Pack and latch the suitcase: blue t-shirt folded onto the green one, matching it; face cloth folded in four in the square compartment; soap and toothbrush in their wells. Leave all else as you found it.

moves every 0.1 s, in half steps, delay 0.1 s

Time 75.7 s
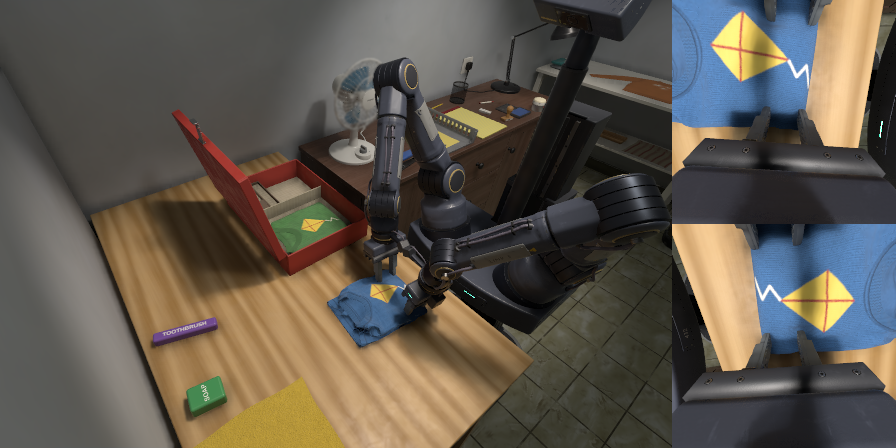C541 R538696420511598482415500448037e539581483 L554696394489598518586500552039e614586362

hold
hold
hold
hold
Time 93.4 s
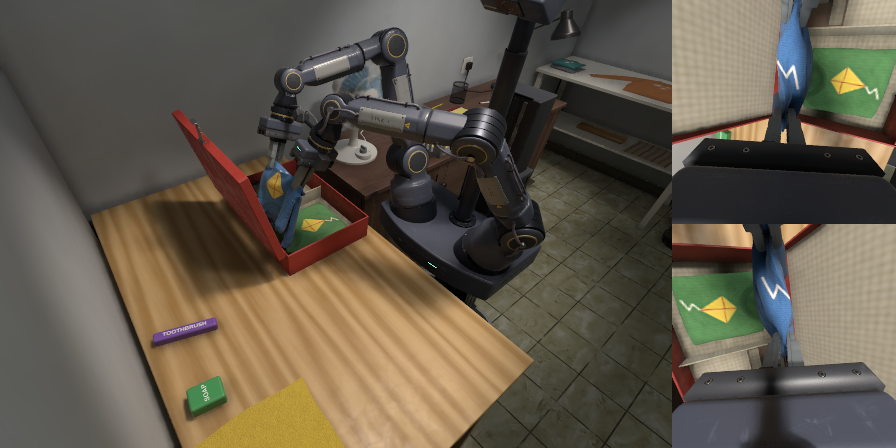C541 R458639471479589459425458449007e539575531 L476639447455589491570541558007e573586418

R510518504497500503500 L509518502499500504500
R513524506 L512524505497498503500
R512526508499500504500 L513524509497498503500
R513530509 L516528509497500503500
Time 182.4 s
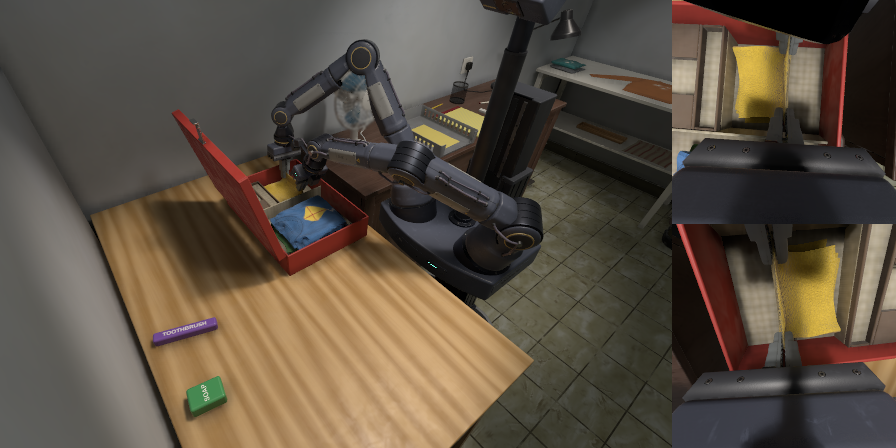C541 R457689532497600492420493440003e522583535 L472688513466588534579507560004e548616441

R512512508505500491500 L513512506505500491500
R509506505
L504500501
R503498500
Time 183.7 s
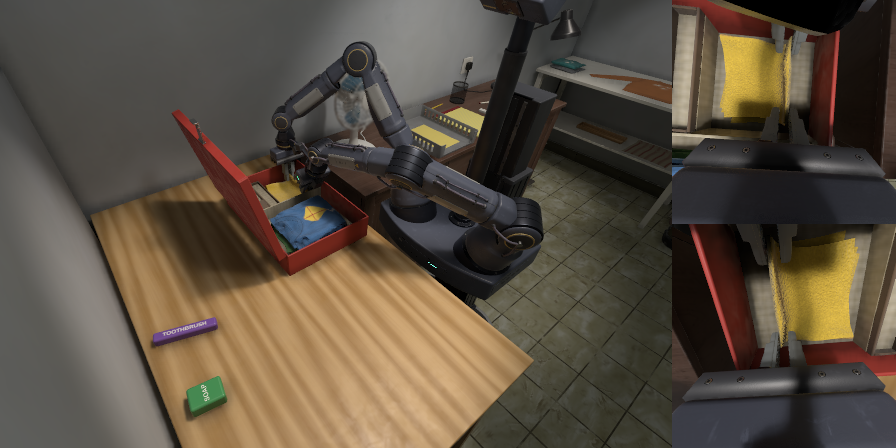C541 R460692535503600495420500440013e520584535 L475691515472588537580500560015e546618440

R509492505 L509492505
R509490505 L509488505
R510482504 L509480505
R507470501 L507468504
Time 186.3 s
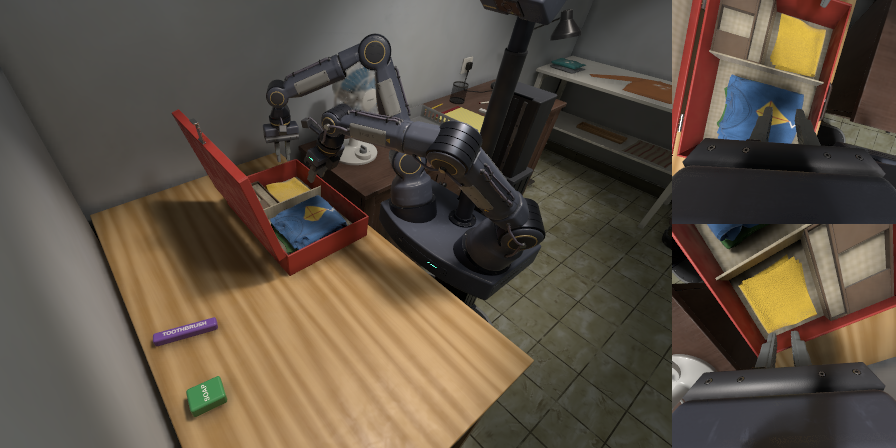C541 R457668527500600500404500473020e529579532 L487656483472593525566500575036e563594420

R498498487500530500500 L540488412500476497503
R498498490500530500500 L543488409500474497500
R498500490500532500500 L545488406498472496504
R499500489500532500500 L544488402498472496500
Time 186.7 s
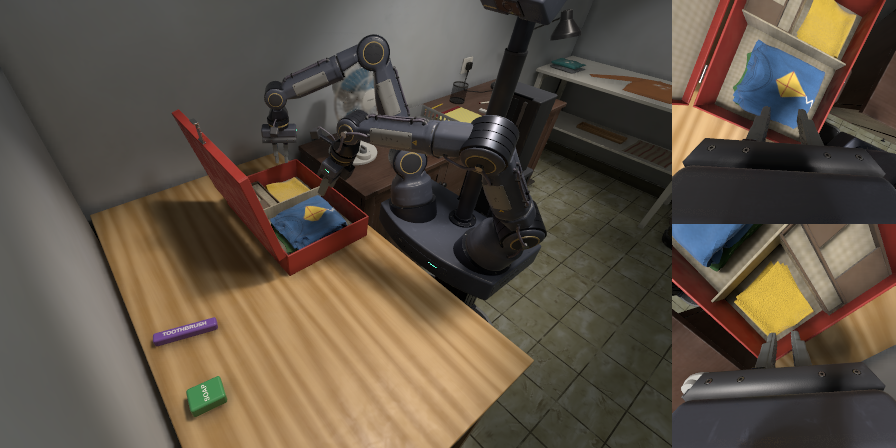C541 R456668525500600500400500496020e528579531 L496654463470593520551498586043e576586410

R499500489500532500500 L544490402500474497503
R498500490500532500500 L545492400500472497500e565482462
R498500490500532500500 L547494402498472496503
R498500490500534500500 L548494403498472496500
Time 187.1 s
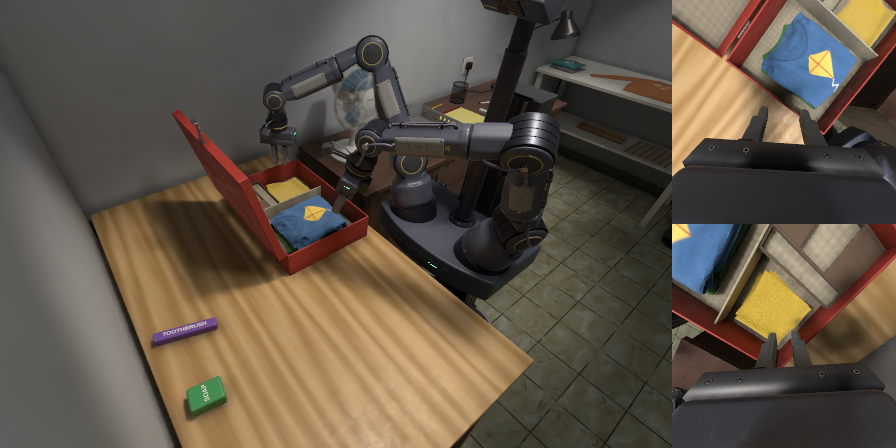C541 R455668523500600500402500520020e527579531 L505652443468594513532498595049e591580402

R498500490499534501500 L548496403500472497503
R499500489500532503500 L545498406499472499500
R498502487501530501500 L544500407499472501500
R497502489500530500500 L543500412499472504500
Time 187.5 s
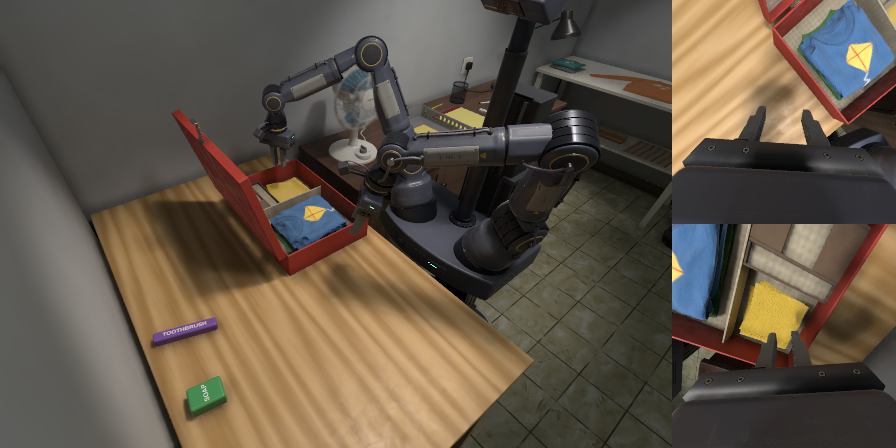C541 R454669520500600500410500543020e526579530 L514652422468594506512498599051e605577398

R497502489500528500500 L541502413499472507504
R499502489500526500500 L539506419498472509500
R499504486500526500500 L538508420496474507500
R497506486500526500500e490506502 L535508426497476506500
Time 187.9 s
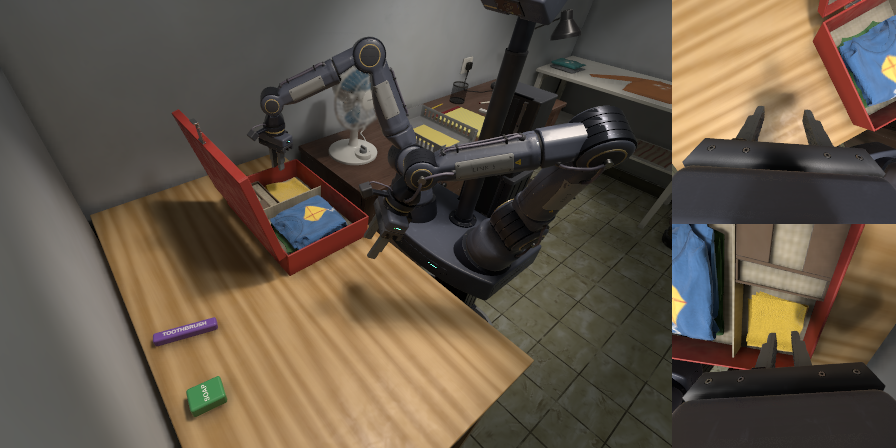C541 R453670518500600500421500561020e525580529 L523653404462593498491499600055e618575398

R497512486500524500500 L534510431497476506503
R497526486500522500500 L532510435497478506500
R496540483500520500500 L530510441499480504500
R496544483500518500500 L527508446499482504500
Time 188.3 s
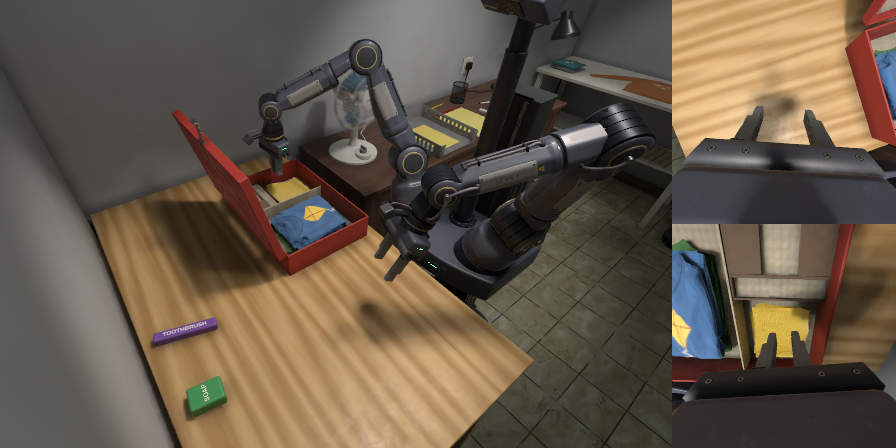C541 R452674515500600500432500574020e522581528 L530655389459591490475500597058e626575400

R497542486499516501500 L523508454499484504500
R500524492 L514504472499490504500
R503508497
R503498500500500500500
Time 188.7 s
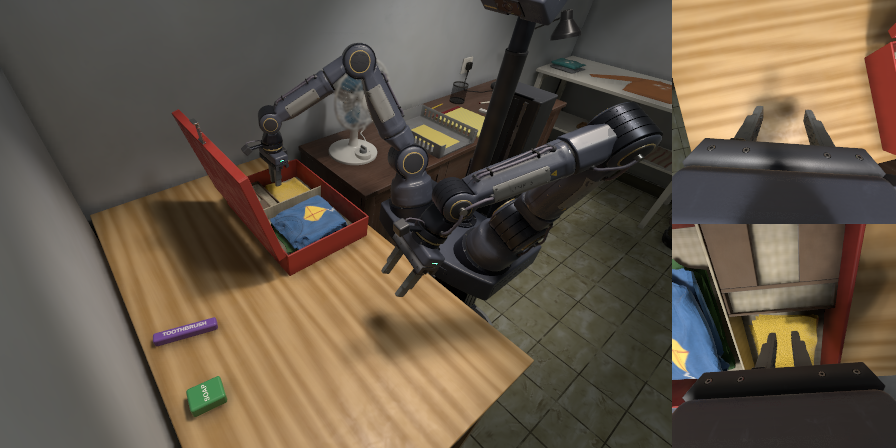C541 R451682512500600500439500580020e517583527 L533657381458590486466499594058e630575401

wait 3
L501498501
L500498503
hold
hold
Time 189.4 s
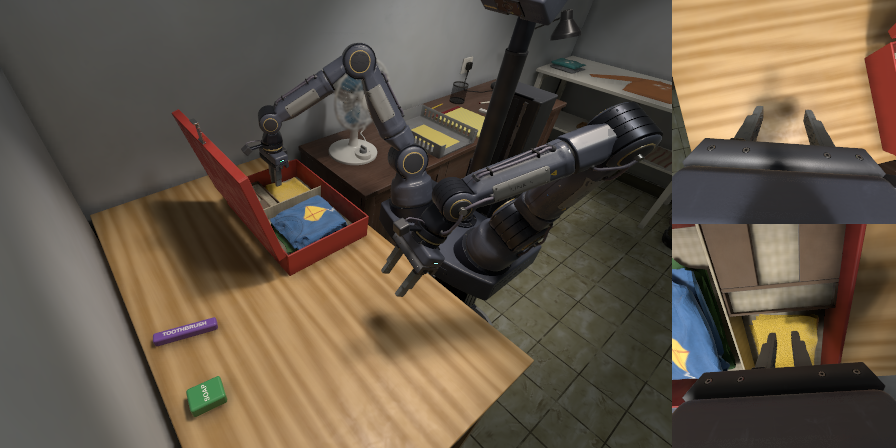C541 R451682512500600500439500580020e517583527 L533657382458590485466499594058e630575401

hold
R501522501
R501546501
R501554501
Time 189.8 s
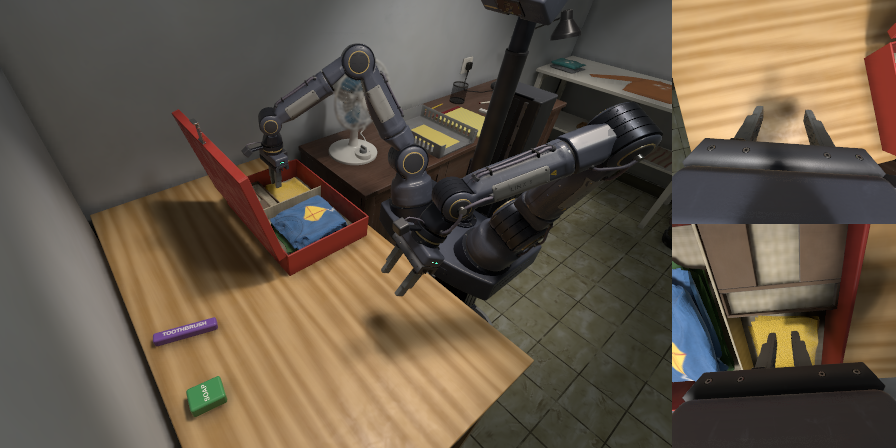C541 R451685512500600500439500580020e517584527 L533657382458590485466499594058e630575401

R503546500
R503532500 L503500500
R503524500
hold
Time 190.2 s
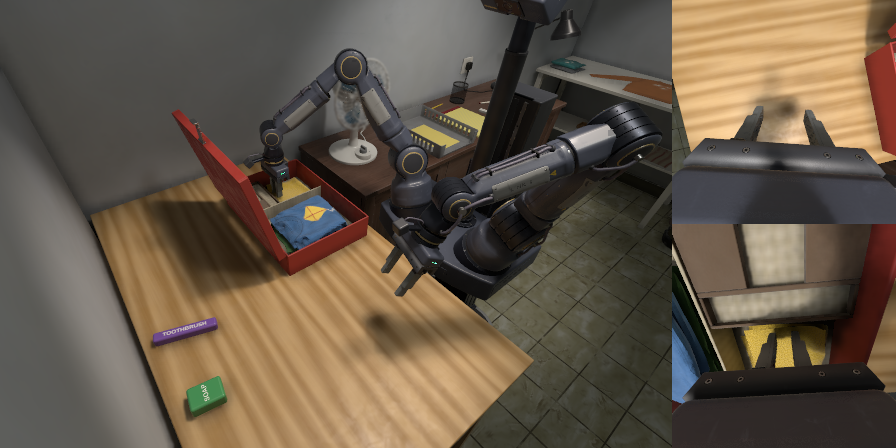C541 R451694512500600500439500580020e512587526 L533657382458590485466499594058e630575401

R503504500
hold
hold
R500500500
R500504500
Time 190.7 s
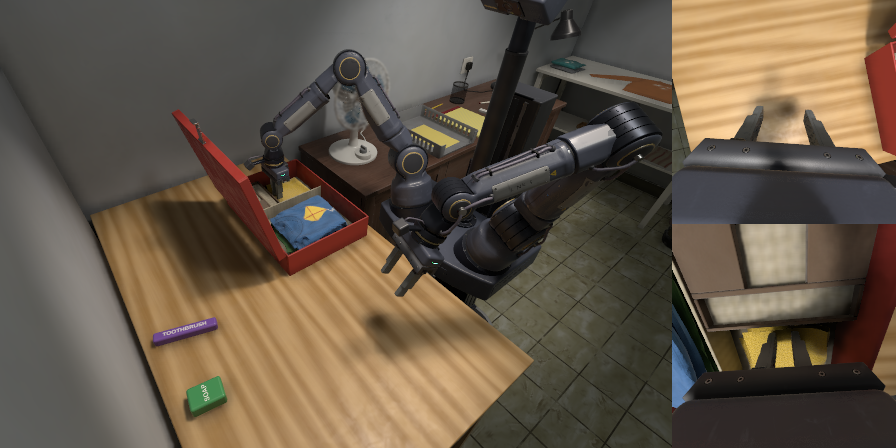C541 R451695512500600500439500580020e511587525 L533657382458590485466499594058e630575401

hold
hold
R503498500
hold
hold
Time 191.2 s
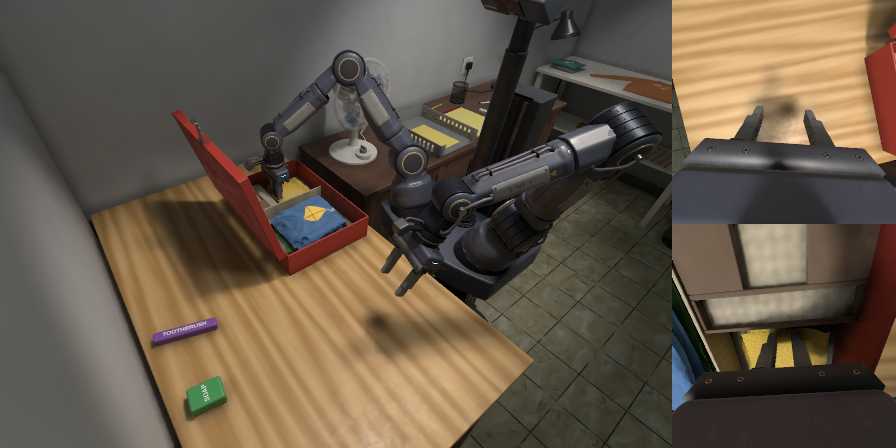C541 R451696512500600500439500580020e511588525 L533657382458590485466499594058e630575401

R501500501
R501502501
R503502500
hold
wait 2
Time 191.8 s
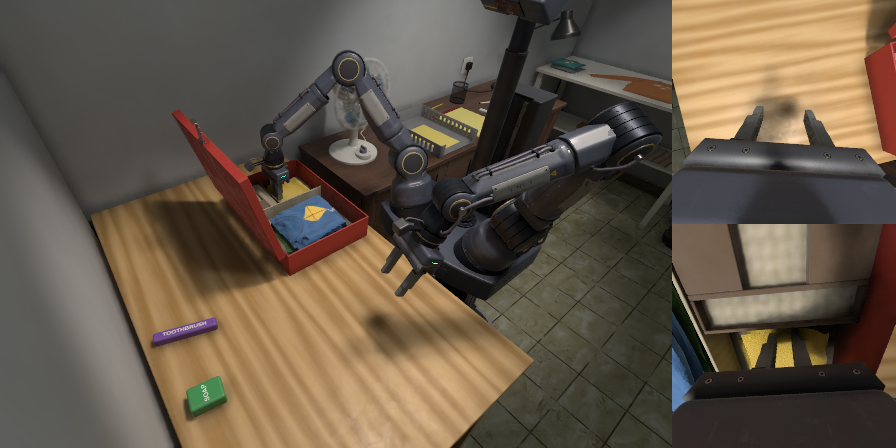C541 R451696512500600500439500580020e510588525 L533657382458590485466499594058e630575401

R500500503500500500506
R499502504500500500512
R497502506
R496500507500500500518
R498502509
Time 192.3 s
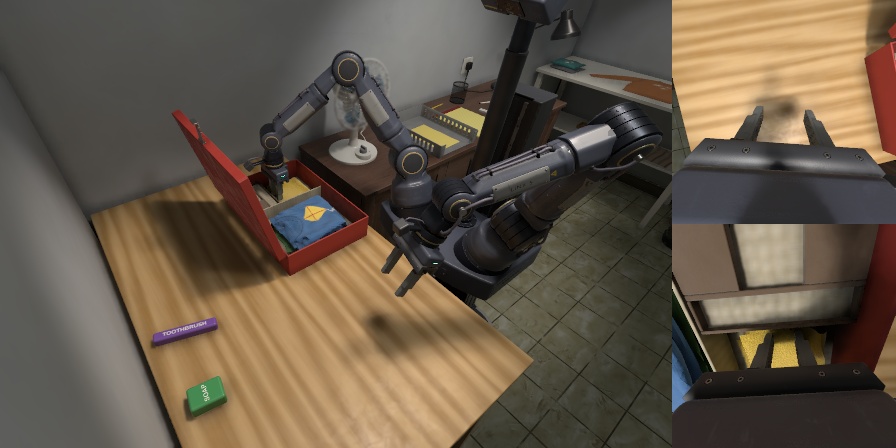C541 R451697513500600500439500580036e510588525 L533657382458590485466499594058e630575401

R496502507500500500506
R496500507
R496502507501500501507
R496502507
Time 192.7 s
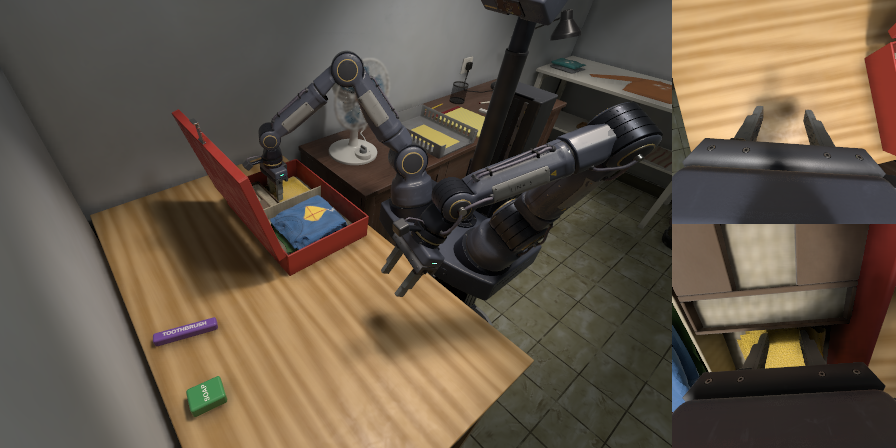C541 R450696514500600500439500580049e510589526 L533657382458590485466499594058e630575401

R497502506500500500506
R498502509
R498502509500500500507
R496502507
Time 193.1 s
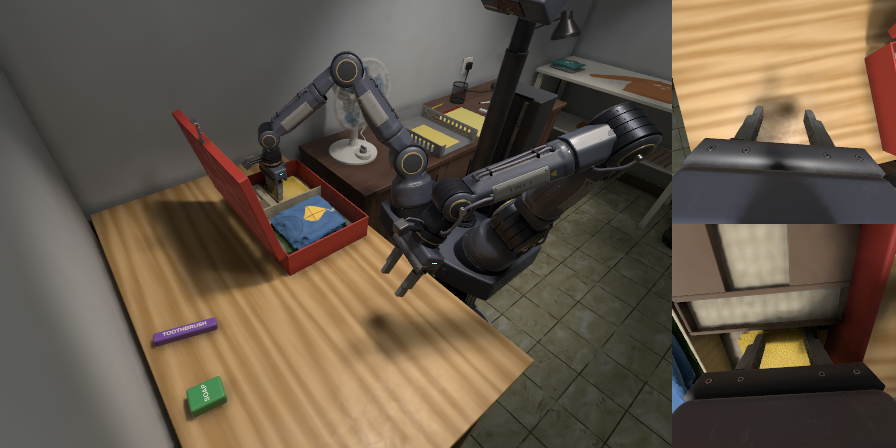C541 R449696515500600500439500580061e509589526 L533657382458590485466499594058e630575401

R497502506
R499502504
hold
hold
R500478503
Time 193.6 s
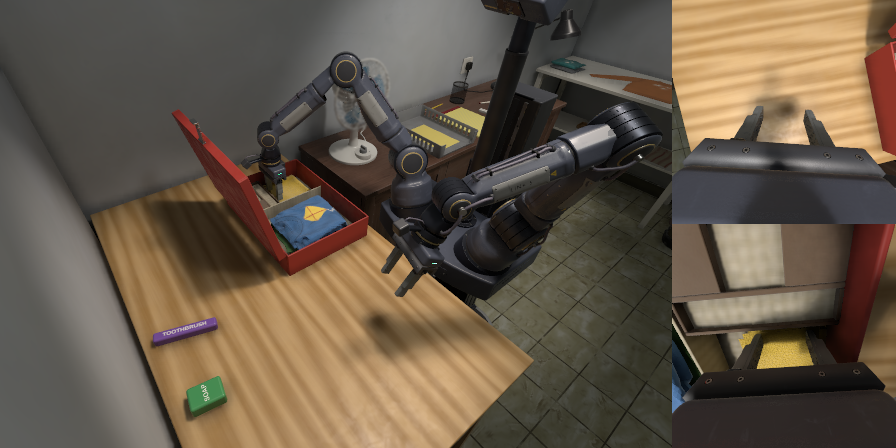C541 R448696516500600500439500580061e509589526 L533657382458590485466499594058e630575401

R500452503
R501430501
R503418500
R501412499
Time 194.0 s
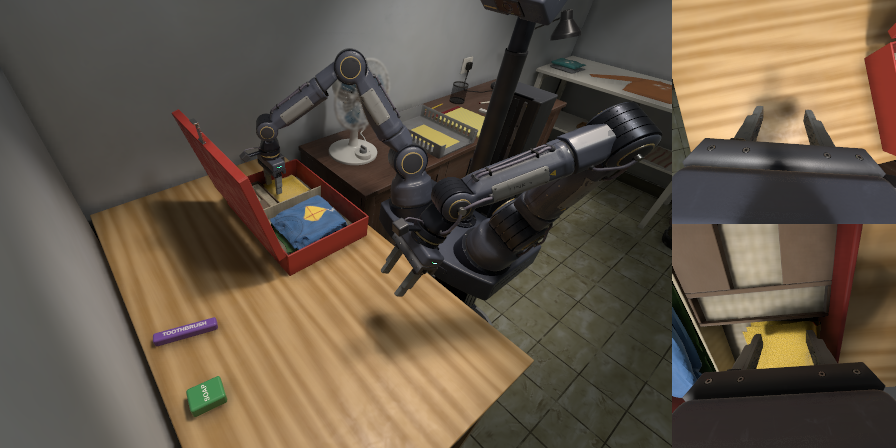C541 R448688517500600500440500580062e513586527 L533657382458590485466499594058e630575401

R504412496499500501500
R515426481496500504500
R531446463495500506500
R540462450496500507500
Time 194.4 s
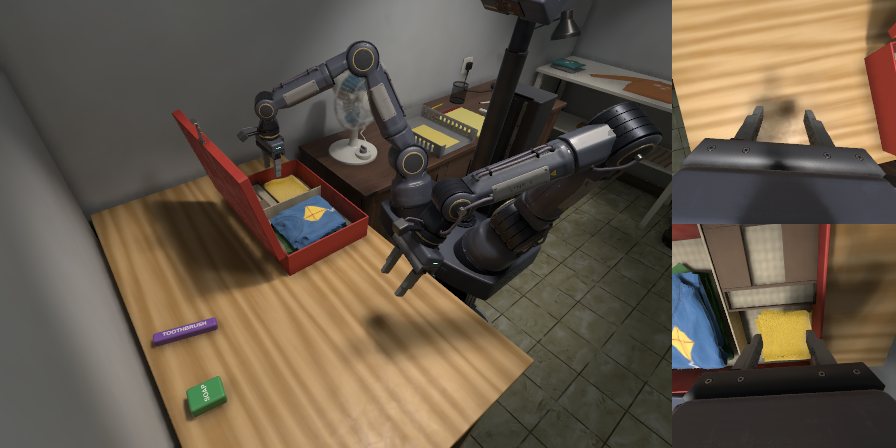C541 R449671515499600499440500580062e521581528 L533657382458590485466499594058e630575401

R543476447496500507500
R528488466
hold
hold
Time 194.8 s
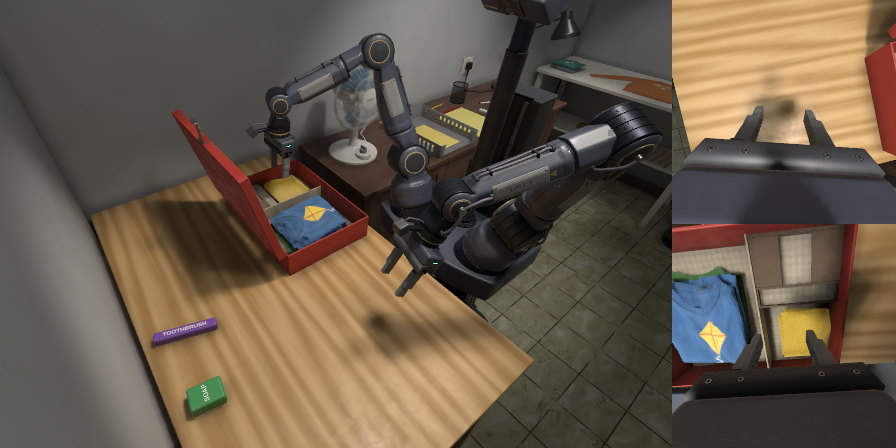C541 R457665505494600496440499580062e530578529 L533657382458590485466499594058e629575401

hold
hold
hold
R501500501
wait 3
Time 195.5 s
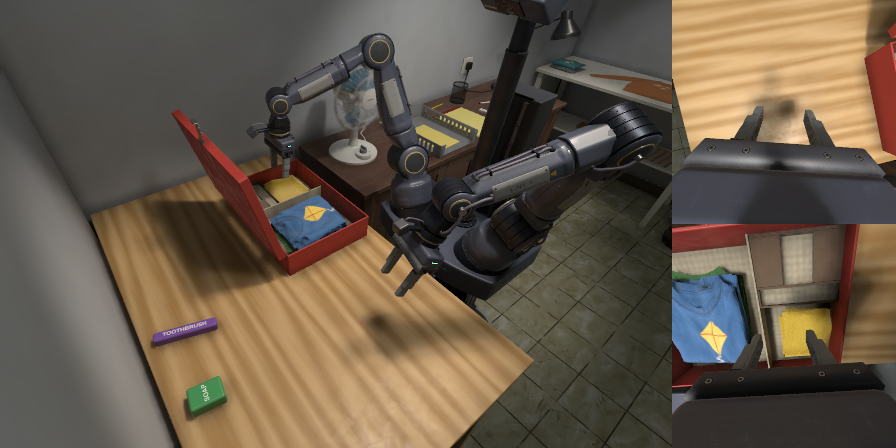C541 R457665505494600496440500580062e529578529 L533657382458590485466499594058e630575401

R516494482499500501500 L504500498
R529488462497502503503 L507500495
R540482447497502503500 L510502492
R543482441497504503504 L510502492
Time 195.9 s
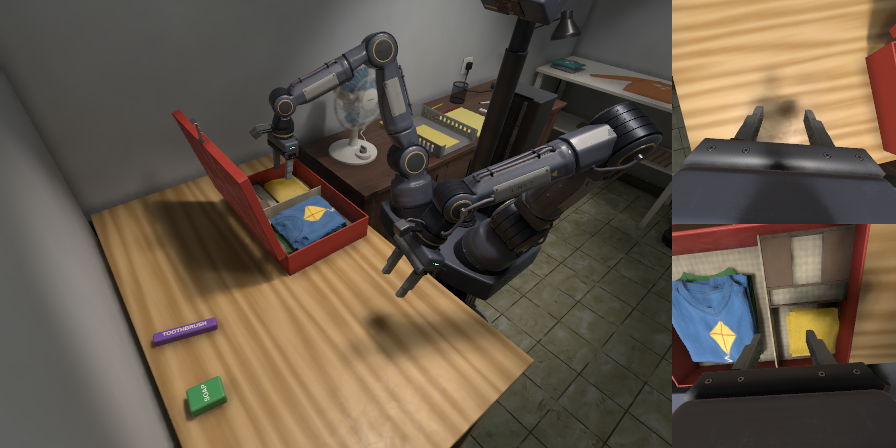C541 R460664500493600495440500580062e532577529 L534657381458590485466499594058e630575401

R545484436496504504500 L510502492
R548484430496504504500 L512502492501500499500
R553486421496504504500 L514504491
R553488418497504506503 L512504490
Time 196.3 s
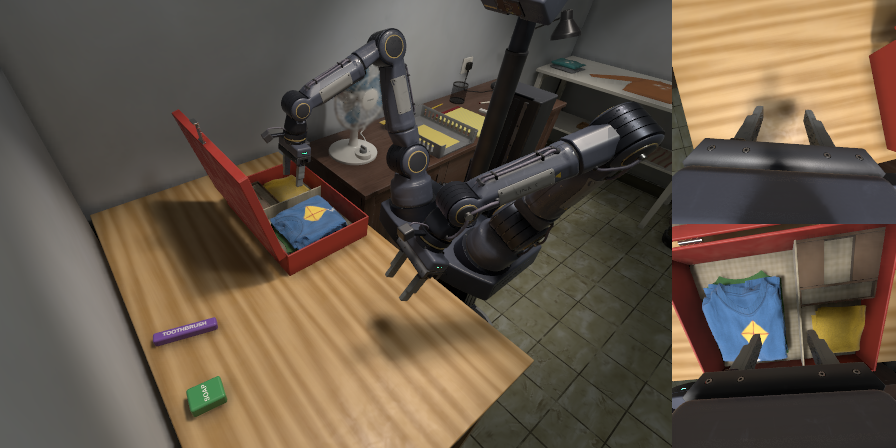C541 R470661486490599493443500582066e537575530 L536658379459590486466499594058e631575401

R553490413496504504500 L512504490499500499500
R553492410496504504500 L514504491
R552496407496504504500 L514504491
R553500410496504504503 L514504488
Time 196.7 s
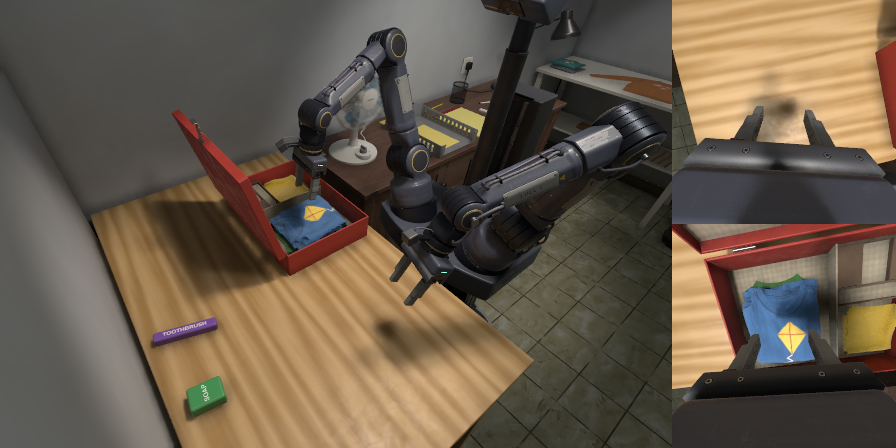C541 R481659467486599491445500584069e537575529 L538659377459590486466500594058e632575402

R552502407496504504500 L512504490
R547504407496504504500 L512504492500500500497
R545506406496504504500 L514504491
R540508412496506504500 L512504490
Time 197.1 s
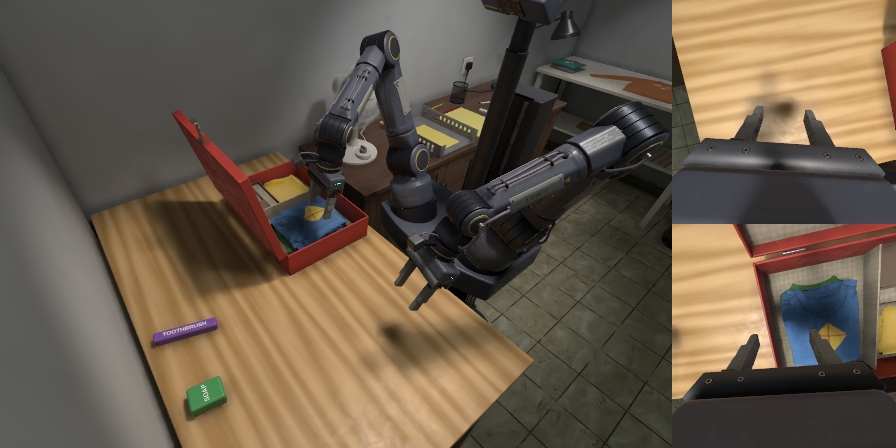C541 R491660447482598489448500585072e532575522 L540660375459590486466500594058e633575402

R539510413496504504500 L511504491
R535512418497504506503 L511502491501500499500
R532512426497504506500 L511502494
R530512432496504504504 L510502495
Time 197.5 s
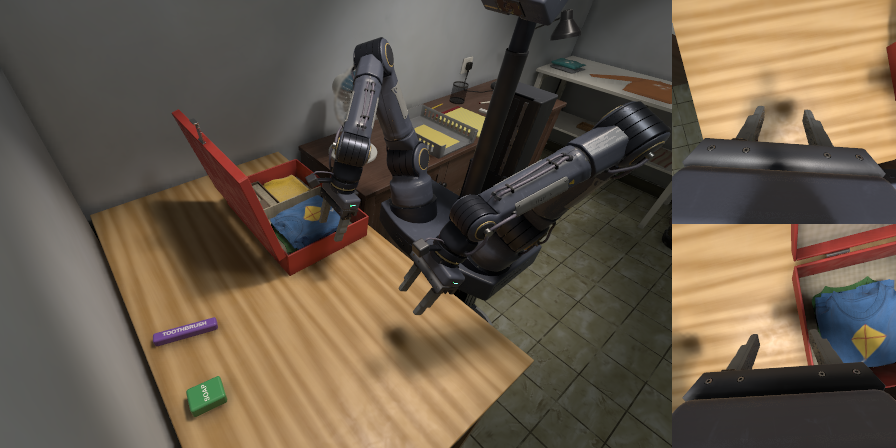C541 R499662429478597489451499587072e526577508 L543661372460591486466499594055e634575402

R524514438 L508502494
R519512450497502503500e485514454 L507502495
R510506471e490510475 L504500498
R505500491
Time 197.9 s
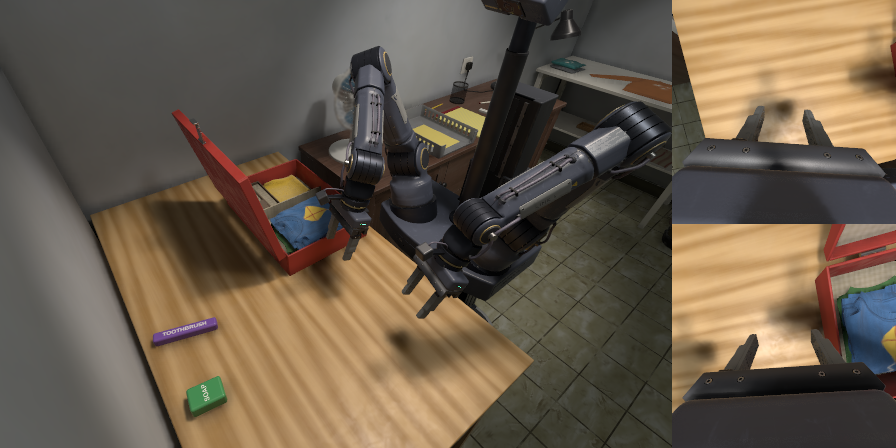C541 R504665416476596488453499588076e524579497 L544662371460591486466499594055e634575403

R501498501
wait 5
R500498503 L500498503
hold
hold
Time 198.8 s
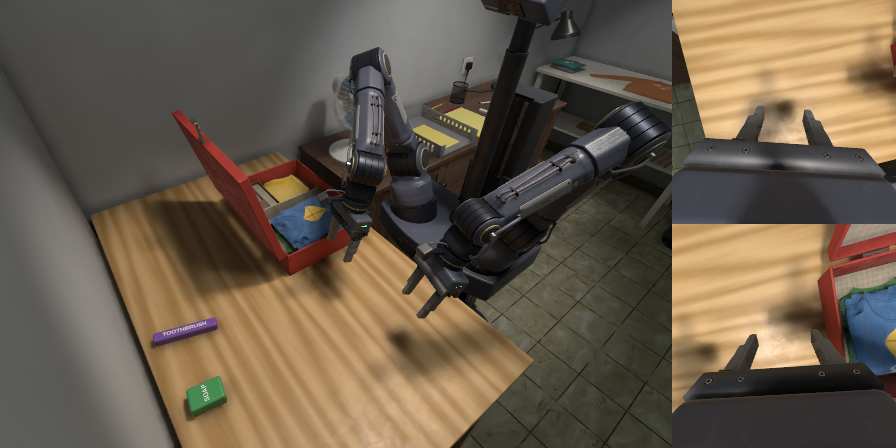C541 R504665416475596487453500588076e524579496 L544662371460591486466499594055e634575403

hold
R500496503 L502496504
R500488503e499488499 L502488504e499488499
R501474501e499474499 L501474501e497474497
R501462501e499462499 L500462500e497462497
R501454501e500458500 L501454501e500458500
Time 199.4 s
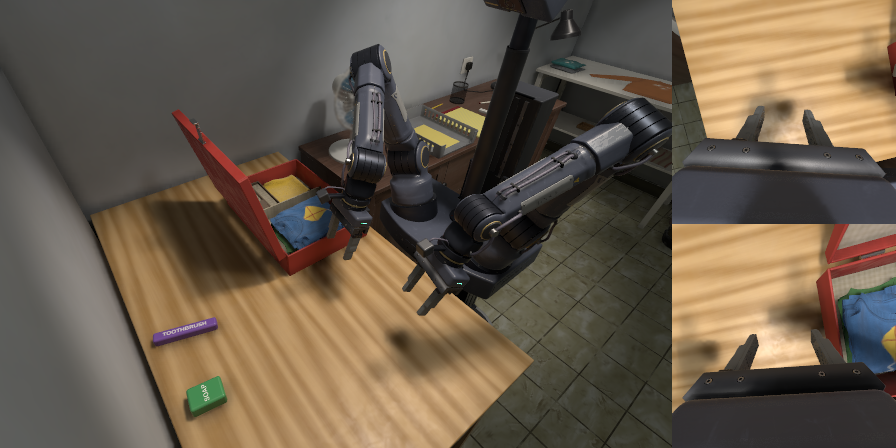C541 R504662416475596487453500588076e524577496 L544659371460591486466499594055e635572403

R500446503e501454501 L501446501e501456501
R501448501e501456501 L501448501e501456501
R501452501e500458500 L501452501e500458500
R501456501e500458500 L501456501e499458499
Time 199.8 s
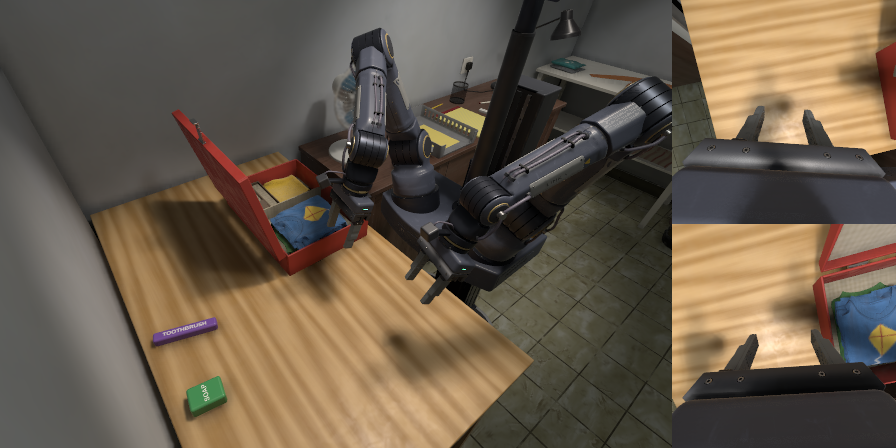C541 R504652416475596487453500588076e524567496 L544648371460591486466499594055e635563403

R500456503e500458500 L501456501e499458499
R500456503e500458500 L500456503e499458499
R500458503e499458499 L500456503e499458499
R501460501e499458499 L501458501e497458497
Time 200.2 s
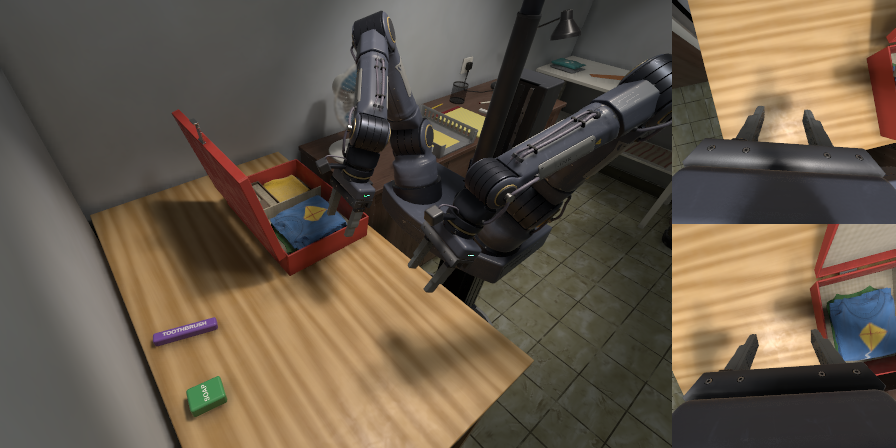C541 R504643416475596487453500588076e524558496 L544639371460591486466499594055e635554403

R501456501e499458499 L501456501e499456499
R501456501e500458500 L501456501e499456499
R500456503e500458500 L500456503e499458499
R501460501e500460500 L500460503e499460499
